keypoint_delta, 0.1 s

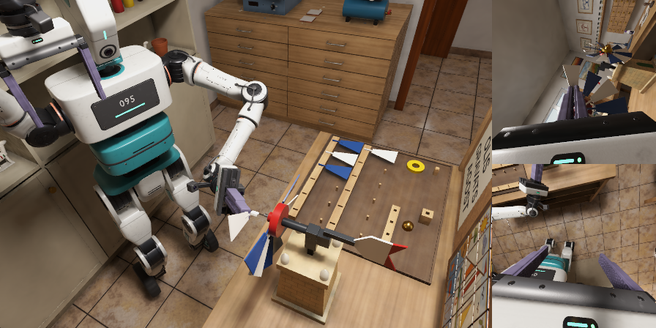R -408 372 597, 0 100 0, -75 0 -66, 128. L -51 602 467, 36 -39 -85, -22 85 -48, 4. Base. Camera 888, -5 69 72, 100 8 0

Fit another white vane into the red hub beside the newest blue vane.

R500500500500500501500500501 L518497481501498502499505498 B500500500
